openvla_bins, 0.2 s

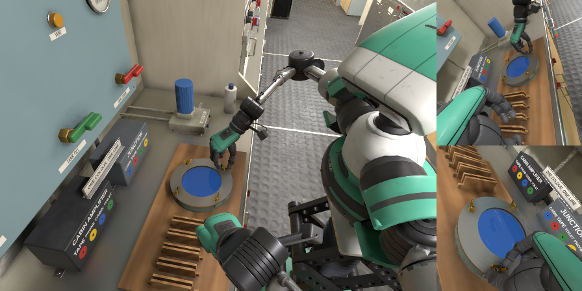R 13 62 914, -4 74 68, -90 27 -34, 6, tips 40 31 123, 21 62 126, 6 43 74, -10 40 66, -21 39 59. L 16 211 514, -4 74 67, 34 64 -69, 25, tips 15 -27 124, 23 -67 126, 6 -68 125, -10 -40 66, -22 -39 59. Base. Camera 722, 4 -74 -68

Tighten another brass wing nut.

128 127 126 128 123 123 16 128 128 128 128 128 128 128 128 128 128 128 128 128 128 128 128 128 128 128 128 128 67 128 128 128 128 128 128 128 128 128 128 128 128 128 128 128 128 128 128
